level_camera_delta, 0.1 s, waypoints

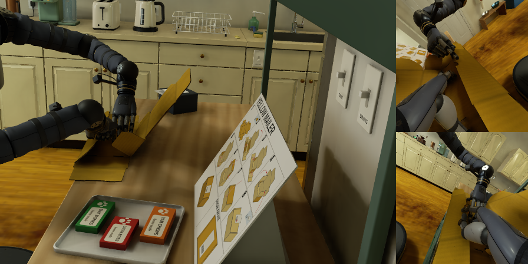R -275 537 1261, -12 95 29, 17 -27 95, 0, tips 33 78 94, 33 115 119, 6 40 63, -10 38 59, -21 37 54. L -230 567 1429, 2 100 -1, -1 1 100, 96, tips 14 36 106, 21 -130 107, 1 -132 107, -13 -131 104, -31 -124 85. Base. Camera 1425, 2 35 94, 100 -5 0

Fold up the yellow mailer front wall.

R503504498499501501500t500500500i495492503m500500500r500499501l500500500 L497514504507501502500t499499501i500500499m507518509r500501500l500500500 B500500500
